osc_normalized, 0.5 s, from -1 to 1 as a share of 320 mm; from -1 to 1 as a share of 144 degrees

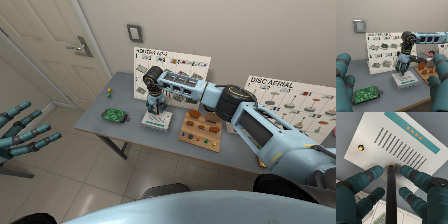R 528 -9 920, 3 1 -100, -18 98 0, 22, tips 19 -19 131, 19 19 131, -19 19 131, -19 -19 131. L 339 303 1181, 71 -70 -7, -70 -71 7, 112, tips 19 66 131, 19 -66 131, -19 -66 131, -19 66 131. Base. Camera 125 -9 1456, 57 -8 -81, -14 -99 0

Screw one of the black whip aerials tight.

[-0.040, 0.033, -0.001, 0.000, -0.002, 0.374, 0.60, 0.000, 0.000, 0.000, 0.000, 0.000, 0.000, 0.000, 0.000, 0.000, 0.000, 0.000, 0.000, 0.000, 0.000, 0.000, 0.000, 0.000, 0.000, -1.00, 0.000, 0.000, 0.000, 0.000, 0.000, 0.000, 0.000, 0.000, 0.000, 0.000, 0.000, 0.000, 0.000, 0.000, 0.000]
